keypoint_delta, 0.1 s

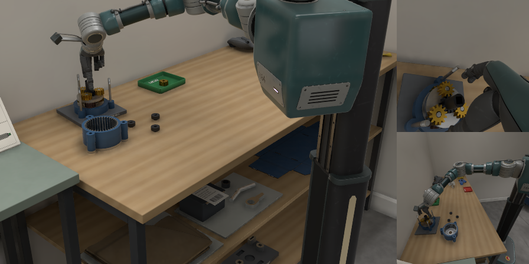R -344 612 1568, 1 100 1, -28 0 96, 95, tips 15 -8 124, 23 102 125, 7 102 125, -10 40 66, -21 39 60. Base. Camera 731, 0 45 89, 100 -1 0

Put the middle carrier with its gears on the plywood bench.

R500528500501500496498500504t500500500m500500500r500500500l500500500 B500500500
